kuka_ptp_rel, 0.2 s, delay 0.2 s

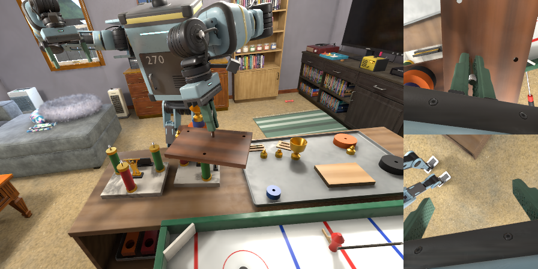R joints 109 66 -67 123 110 -98 -1, 362 -266 1200, 13 22 -97, 88 -47 1, 110. L joints 109 37 -98 70 85 -92 -72, 589 326 1059, 5 20 -98, 96 -27 0, 7. Torso joints 499. Base. Camera 1020 423 1301, -82 -25 -52, -23 97 -10

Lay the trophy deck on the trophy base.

R: PTP_REL {A1 0.27, A2 0.02, A3 0.18, A4 0.01, A5 0.14, A6 -0.15, A7 0.06}
L: PTP_REL {A1 -0.26, A2 -5.74, A3 0.47, A4 -1.88, A5 0.28, A6 -1.24, A7 6.60}
L: GRIP(0.5)
SET_torso({t1 -1.0})
